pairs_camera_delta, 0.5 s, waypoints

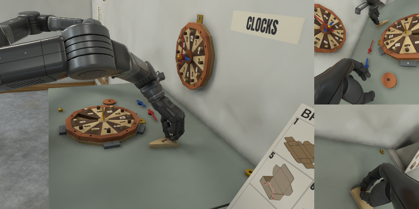R 48 103 848, -5 92 39, 91 21 -36, 6, tips 15 33 125, 24 54 126, 6 54 126, -10 40 66, -22 39 59. L -214 -137 1144, -6 92 39, -88 -23 42, 33, tips 15 -23 124, 23 -71 125, 7 -71 125, -9 -41 66, -22 -40 59. Base. Camera 455, 5 -92 -39

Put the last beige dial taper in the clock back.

R: position x=+1 y=-23 z=-10 grip=-6 thumb thumb_x=+1 thumb_y=+11 thumb_z=-3 index index_x=-1 index_y=-4 index_z=-3 middle middle_x=+0 middle_y=-4 middle_z=-3 ring ring_x=+0 ring_y=+0 ring_z=-5 little little_x=+1 little_y=+1 little_z=-3 | L: position x=+0 y=+0 z=+0 grip=-1 thumb thumb_x=+0 thumb_y=+0 thumb_z=+0 index index_x=+0 index_y=+0 index_z=+0 middle middle_x=+0 middle_y=+0 middle_z=+0 ring ring_x=+0 ring_y=+0 ring_z=+0 little little_x=+0 little_y=+0 little_z=-1 | base forward=+0 left=+0 turn_left=+0.0
